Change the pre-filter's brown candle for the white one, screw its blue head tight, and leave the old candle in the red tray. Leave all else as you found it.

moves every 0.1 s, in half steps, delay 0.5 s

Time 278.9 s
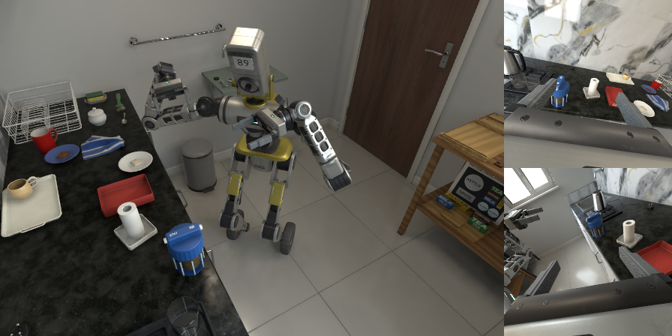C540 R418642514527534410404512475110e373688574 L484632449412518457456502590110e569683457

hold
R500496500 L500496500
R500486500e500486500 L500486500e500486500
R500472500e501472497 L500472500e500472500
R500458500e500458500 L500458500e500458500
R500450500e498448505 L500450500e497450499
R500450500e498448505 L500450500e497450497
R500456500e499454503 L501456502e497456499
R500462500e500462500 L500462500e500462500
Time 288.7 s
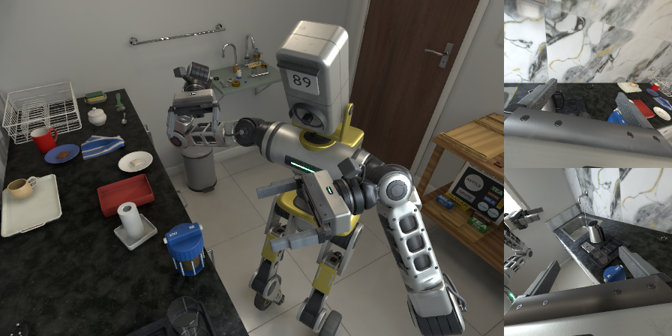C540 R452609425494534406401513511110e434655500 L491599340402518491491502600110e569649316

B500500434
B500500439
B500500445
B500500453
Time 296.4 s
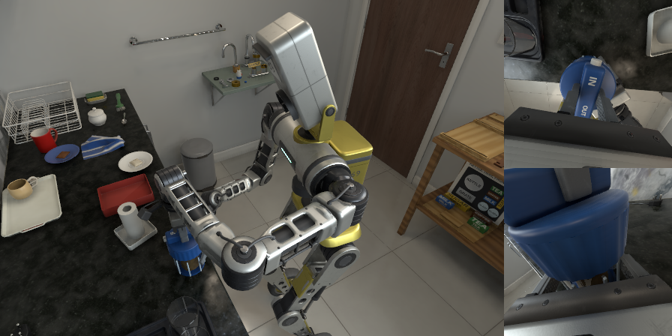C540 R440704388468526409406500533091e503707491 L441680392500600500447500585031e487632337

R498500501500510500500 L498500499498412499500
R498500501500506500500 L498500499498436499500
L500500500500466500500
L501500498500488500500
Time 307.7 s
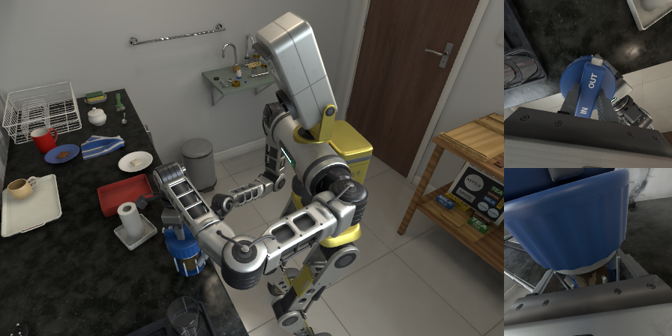C540 R439704388450525417415500552091e514709485 L441677392500600500506500600031e487632337

R498498499502500499500 L432506421498424499500
R500486500512492495500 L437526426498424499500
R502474501519484493500 L443548434499426502500
R503470503524482491500 L451572443499426502500
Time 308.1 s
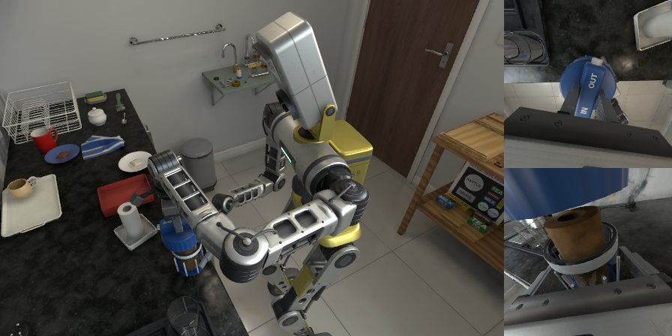C540 R439704388450525417415500552110e514709485 L438666388500600500463500593031e487626337

R503470503526480489500 L455586449498426501500
R503468503526480491500 L458594454498426499500
R503468503524480491500 L461588457500430500500
R505470504524480489500 L477556472499456502500
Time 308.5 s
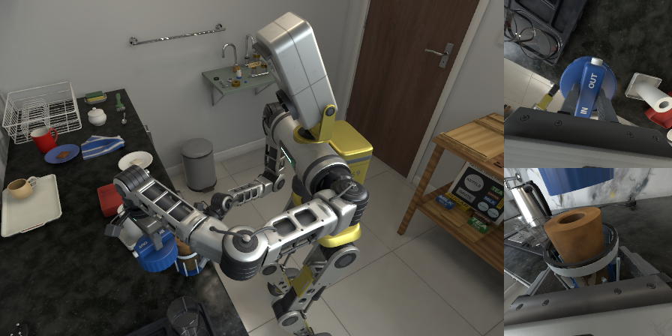C540 R439702388453531417413499549110e509708484 L424669372501600500419500558031e486628339

R505470506526480491500 L492518491499484502500
R505468506526480491500
R505470506524482491460
R501482504514490494460
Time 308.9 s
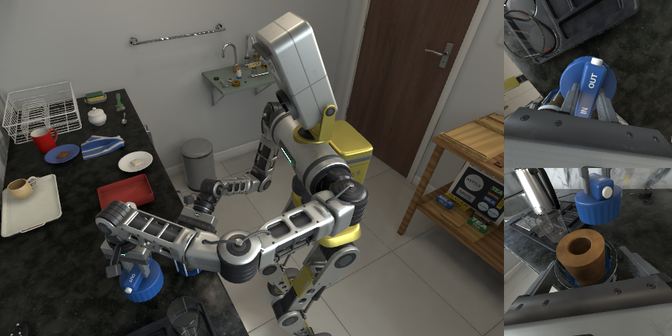C540 R440695389470551419406498533110e494705481 L413689359501600500400501500031e483636343

R501494502505496497460 L500500500
R502500501500498500481
R500500500500500500500
hold
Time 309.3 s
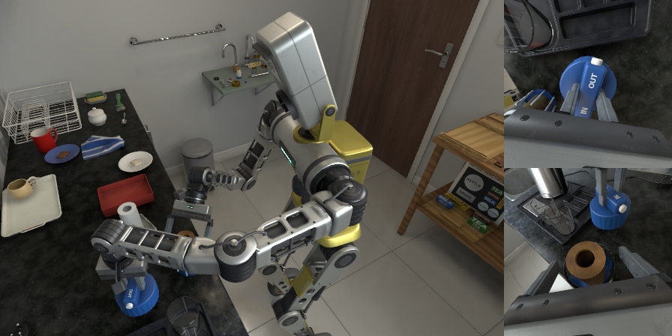C540 R441689390484565426402499521108e479698476 L412692358500600500400500493031e483637344

hold
hold
R501454498
R501408498e445458475
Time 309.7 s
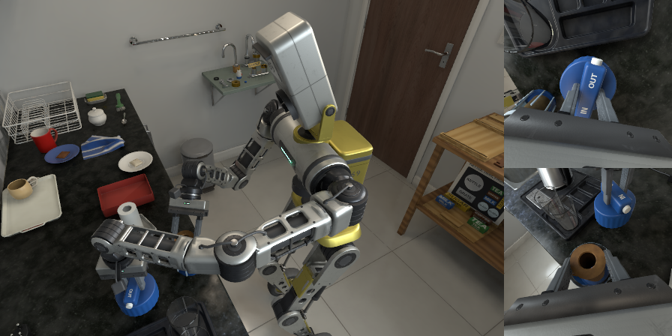C540 R441687391487569429402500518057e477697476 L412692358500600500400500493031e483637344

R500388500e418434487
R499392502e418424496
R496394505e425418500
R490404512500504500500e434418509
R469436534500512500500e452440533
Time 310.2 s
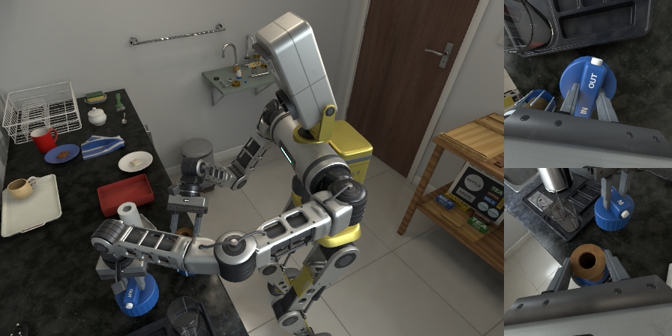C540 R441675390487569429402500518057e472693473 L412692358500600500400500493031e483637344

R444470560500520500500
R428490576498526499500
R425496582499528502500
R424500583499528502500
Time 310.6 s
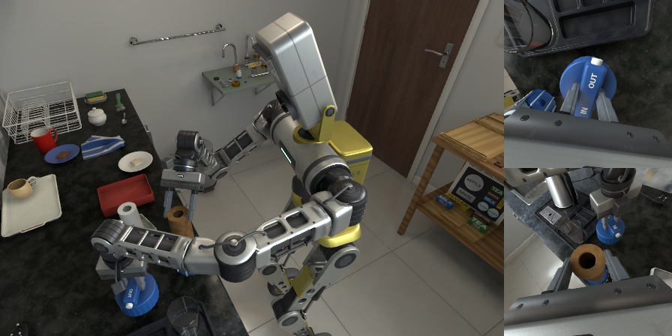C540 R440656391486569429402500519057e455676473 L412692358500600500400500493031e483637344

R424500585500528500500e503502551
R424500585500528500500e505500545
R424500583500528500500e505496545
R424500583500528500500e504494543
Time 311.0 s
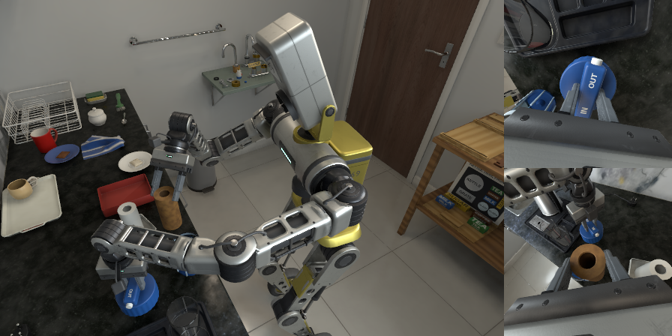C540 R426652406474569432407500536057e452672485 L412692358500600500400500493031e483637344

R424500585502530501500e504492541
R424500585502530501500e503490537
R426500586500528500500e503490532
R426500586500528500500
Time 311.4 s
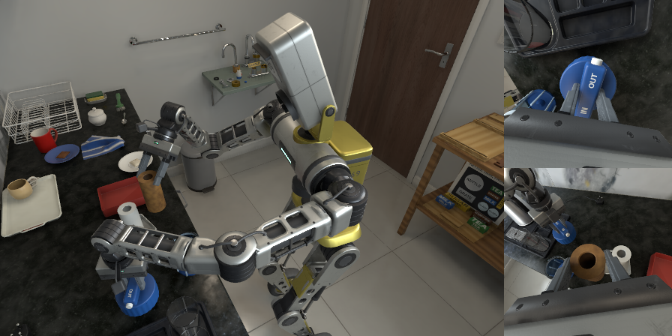C540 R408652427459569440417500556057e453672496 L412692358500600500400500493031e483637344

R426500586500528500500
R426500584499528502500
R431504581499528502500
R444518567500522500500
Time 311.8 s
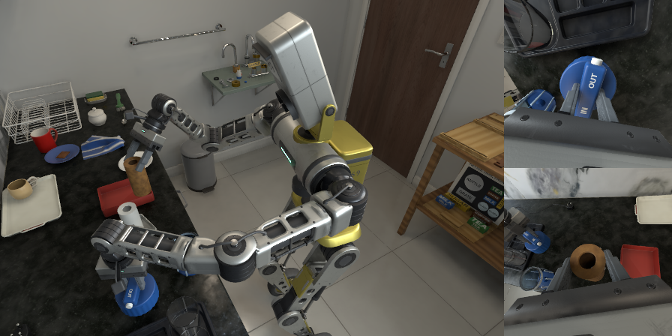C540 R393652443449569449429500571057e453670503 L412692358500600500400500493031e483637344

R458536548502516501500
R477560526502510501500e519530506
R492576512
R499584502
